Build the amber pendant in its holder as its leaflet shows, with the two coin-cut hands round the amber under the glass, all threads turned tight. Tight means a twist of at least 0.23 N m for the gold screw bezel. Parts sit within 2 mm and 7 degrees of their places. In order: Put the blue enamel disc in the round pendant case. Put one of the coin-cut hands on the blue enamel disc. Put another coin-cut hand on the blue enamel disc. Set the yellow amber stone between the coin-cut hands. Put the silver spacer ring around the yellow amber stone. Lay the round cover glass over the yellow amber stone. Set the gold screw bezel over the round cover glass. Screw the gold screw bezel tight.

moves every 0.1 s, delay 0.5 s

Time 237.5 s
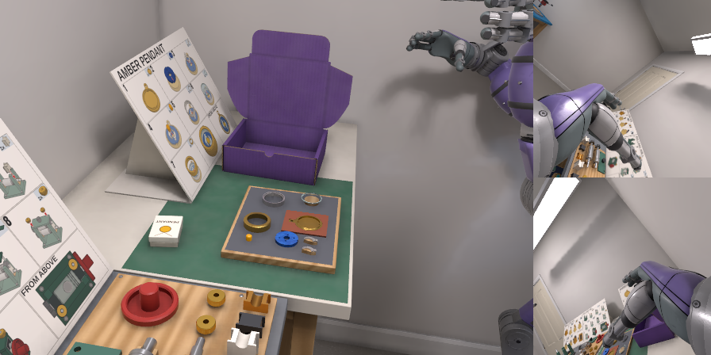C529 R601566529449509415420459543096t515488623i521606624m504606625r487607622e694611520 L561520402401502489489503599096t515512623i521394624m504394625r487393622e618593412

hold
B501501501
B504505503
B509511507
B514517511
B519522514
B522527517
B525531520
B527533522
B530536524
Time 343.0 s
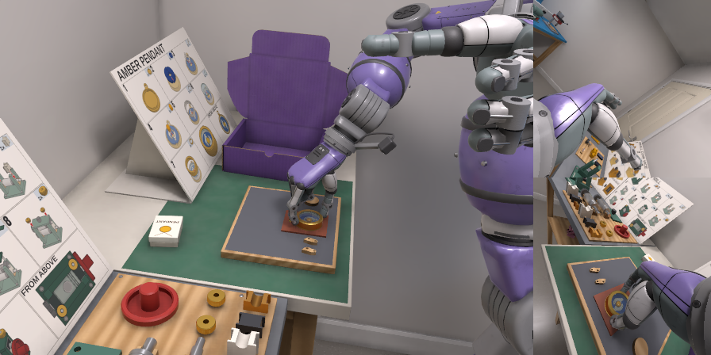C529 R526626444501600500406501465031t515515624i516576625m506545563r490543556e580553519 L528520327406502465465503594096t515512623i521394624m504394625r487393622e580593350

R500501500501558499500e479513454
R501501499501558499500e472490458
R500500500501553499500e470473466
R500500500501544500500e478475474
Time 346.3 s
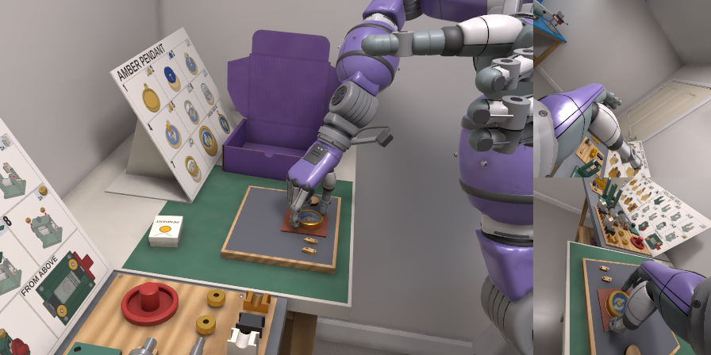C529 R526626444500600501427500431038t515510625i515583625m506544574r490540566e571531512 L528520327406502465465503594096t515512623i521394624m504394625r487393622e580593350

Re508516513
Re510520514
Re512522515
Re512523513
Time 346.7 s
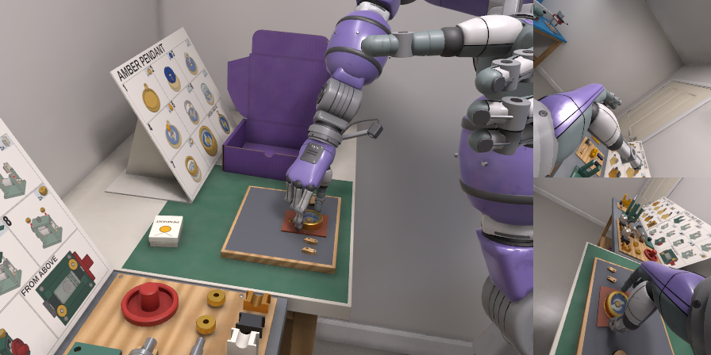C529 R526625444499600500446500416038t515510625i515583625m506544574r490540566e567523507 L527520326406502465465503594096t515512623i521394624m504394625r487393622e580593350

R500501500e512525512
R499499500500496500500e510521509
R500501501501487500500e506518504
R500500500500479500500e503518501
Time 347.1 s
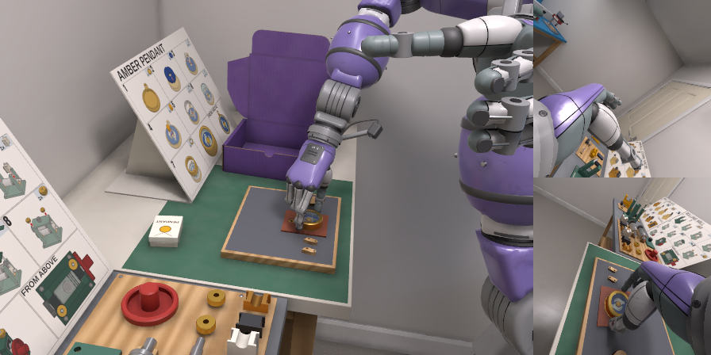C529 R526626444500600500446500416038t515510625i515583625m506544574r490540566e570529511 L527520327406502465465503594096t515512623i521394624m504394625r487393622e580593350

R500500499500475500500e502521499
R500501499500473500500e501525496
R500499500500464500500
R501500500500452500500
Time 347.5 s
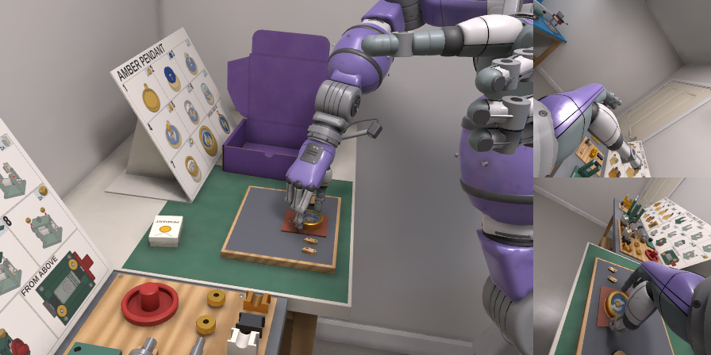C529 R526626444500600500448500415038t515510625i515583625m506544574r490540566e575539516 L528520327406502465465503594096t515512623i521394624m504394625r487393622e580593350

R501501499500444500500
R500500499500442500500
R500500500500441500500
R500500500501442500500e472499451
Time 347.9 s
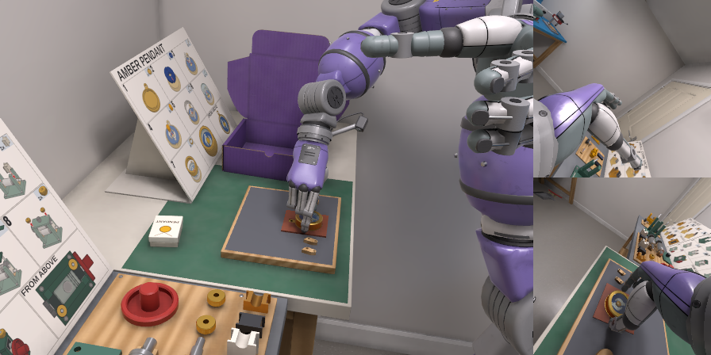C529 R526626444500600501478501402038t515510625i515583625m506544574r490540566e576547516 L527520327406502465465503594096t515512623i521394624m504394625r487393622e580593350

R500500500502442500500e474493450
R499499501502443501500
R500500501502451501500e486492464
R499500502502463501500
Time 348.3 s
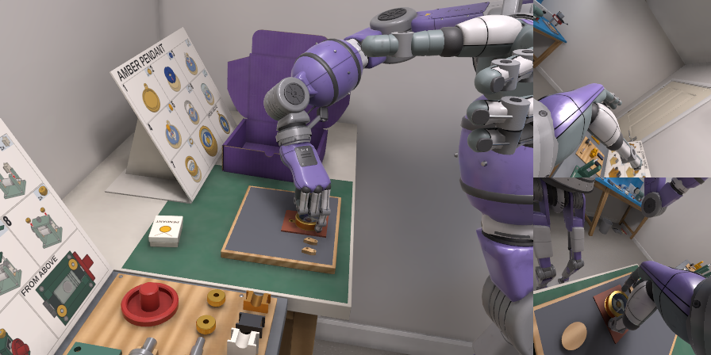C529 R526626444499600500549500413038t515510625i515583625m506544574r490540566e567554503 L527520327406502465465503594096t515512623i521394624m504394625r487393622e580593350

R499500502502479501500
R499501501501491500500
R499500501
hold
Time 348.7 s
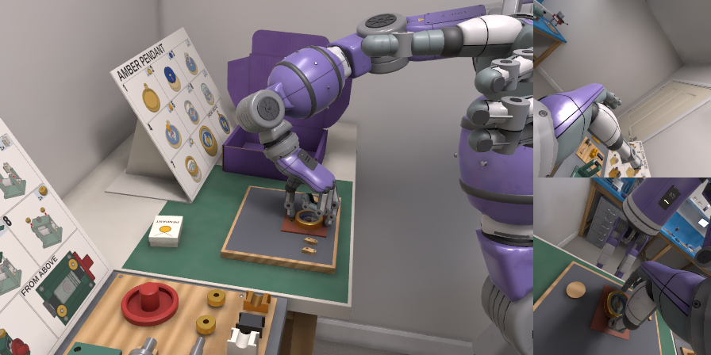C529 R527625444500600499597500477038t515510625i515583625m506544574r490540566e558553484 L527520327406502465465503594096t515512623i521394624m504394625r487393622e580593350

Rt500501500i500498500
R501500500500499500500t500504500i500495500
R501500500500498500500i500495500
Rt500504500i500495500
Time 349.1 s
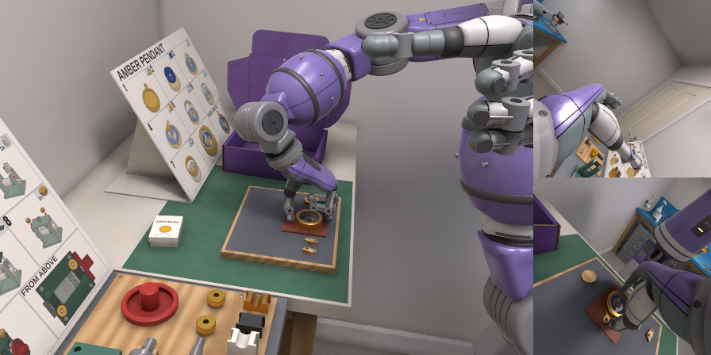C529 R527626444500600500599500512038t515510625i515583625m506544574r490540566e556551477 L527520327406502465465503594096t515512623i521394624m504394625r487393622e580593350

Rt500504500i500495500
R500500500500501500500t500499500i500499500
R500500500500504500500t500503500i500496500
R500500500500512500500t501508499i501492499m500500497r500500497
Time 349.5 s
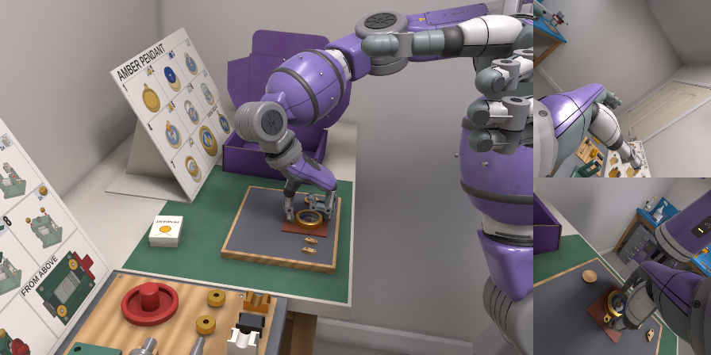C529 R527625444500600500599500513036t515511625i515581625m506544574r490540566e556551477 L528520327406502465465503594096t515512623i521394624m504394625r487393622e580593350

R500501500500522500500t501512498i501489498
R499501500500536500500m500500497r500500497e506502522
R499500500500548500500t502513498i501488498m500500497r500500497
R500500500500555500500t501512499m500500497r500500497
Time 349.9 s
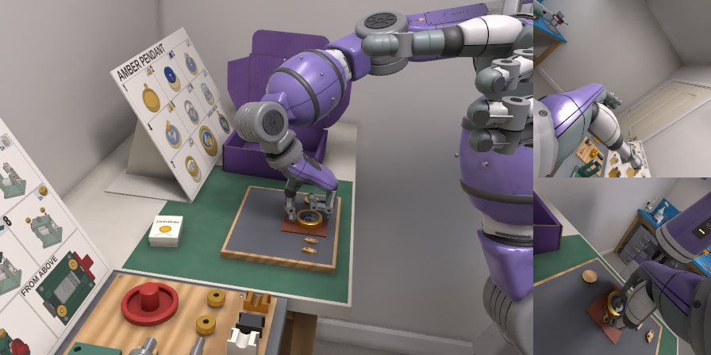C529 R527625444500600500599500513033t515513625i515577625m506544574r490540566e556551477 L528520327406502465465503594096t515512623i521394624m504394625r487393622e580593350

R500500500499557501500m500500497r500500497e524500548
R499500500499558501500m500500497r500500497
R499500500499557500500
R499501500499557500500m500500497r500501498e529492541
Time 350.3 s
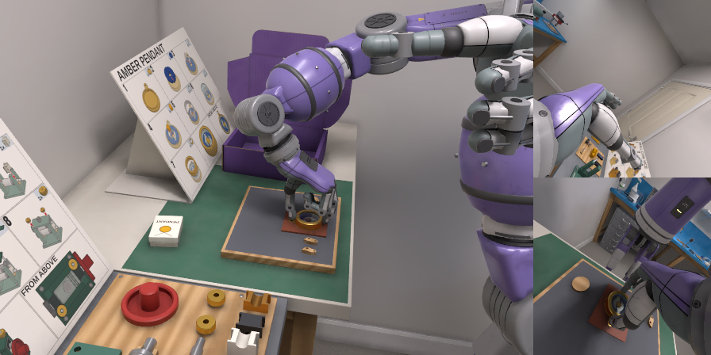C529 R527626444500600500597500474030t515515624i515576625m506544571r490540563e557552482 L527521326406502465465503594096t515512623i521394624m504394625r487393622e580593350

R499501501500557501500e525482535
R500500501499545501500e515476523
R500500500499532501500m500501498r500501499e505475511
R499501500499524501500e498474503
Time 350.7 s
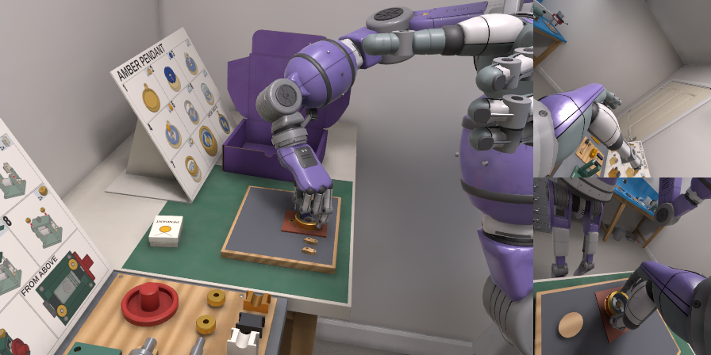C529 R526626444500600501547501412030t515515624i515576625m506544567r490540559e566552501 L528520327406502465465503594096t515512623i521394624m504394625r487393622e580592350

R499500500500522501500
R500500501500521500500t501512499r500501499
R501501500500522499500
R501501500499524499500
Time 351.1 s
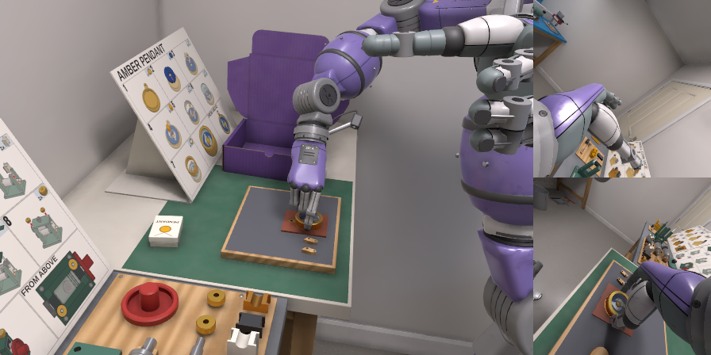C529 R526626444500600501478501402030t515515624i515577625m506544564r490541557e575546515 L528520327406502465465503594096t515512623i521394624m504394625r487393622e580593350

R500500500499525500500
R500500501500526501500
R499501501500529500500
R499501501500541500500e503526496
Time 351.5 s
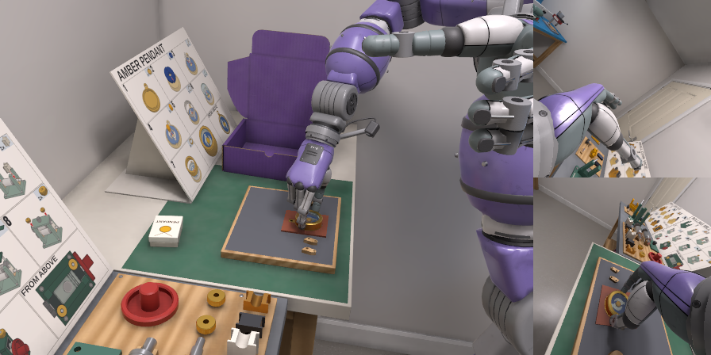C529 R526626444499600501449500414031t515515624i515576625m506545563r490542556e573537515 L528520326406502465465503594096t515512623i521394624m504394625r487393622e580593350

R499500501500552500500
R499500501500557501500e485527477
R500501501500557501500
R500500501500559501500e477525462
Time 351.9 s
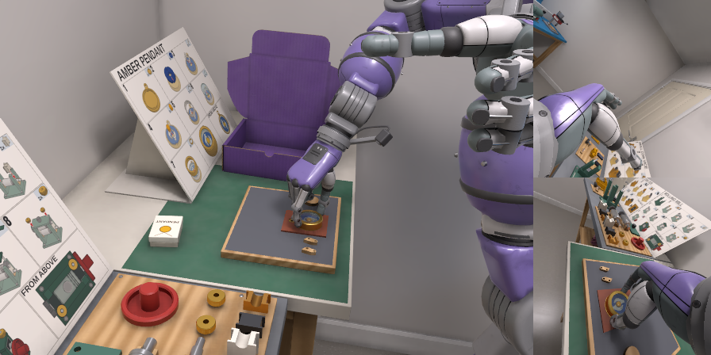C529 R526626444500600500422500437031t514515625i515577625m506545563r490543556e577544518 L528520327406502465465503594096t515512623i521394624m504394625r487393622e580593350

R500500501501557500500
R500501500501557500500e481523456
R501501500501558499500e481515456
R501501500500558499500e478499459
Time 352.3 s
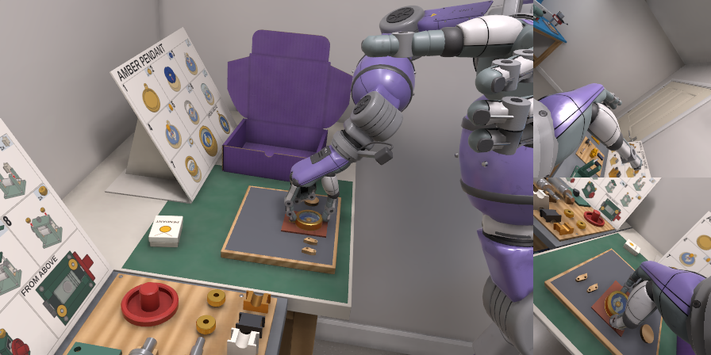C529 R526626444500600500400500505031t515515625i515576625m506545563r490543556e576554514 L528520327406502465465503594096t515512623i521394624m504394625r487393622e580593350

R501500500500555499500e478487464
R501500500501545499500t503513498e483485472
R501500500501532499500e489488481
R501500500500517500500
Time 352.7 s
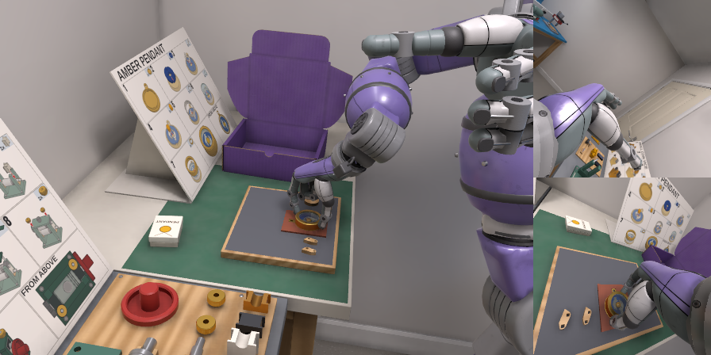C529 R526626444499600499436500577031t514514625i515576625m506545563r490543556e568564498 L528520327406502465465503594096t515512623i521394624m504394625r487393622e580593350

R500500500
hold
hold
Rt501509499i500492499e498496499
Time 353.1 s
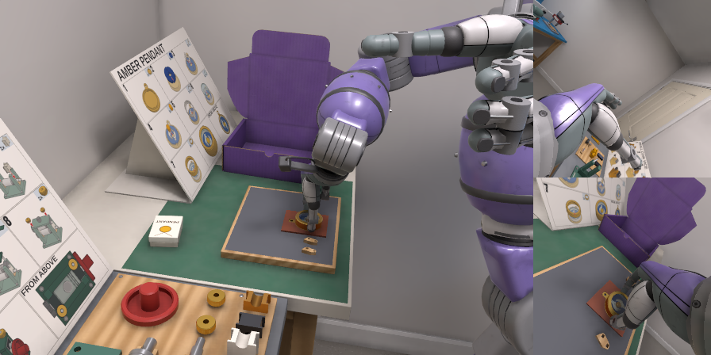C529 R526626444499600500500500600031t515514625i515576625m506545563r490543556e560562483 L528520326406502465465503594096t515512623i521394624m504394625r487393622e580593350

R500499500500499500500t500503500i500498500
R500499500500498500500t500499500i500501500e497492500
R500500500500495499500t500498500i500501500e497491500
R500500500500486499500t500498500i500502500
R500500500500475500500t500498500i500502500
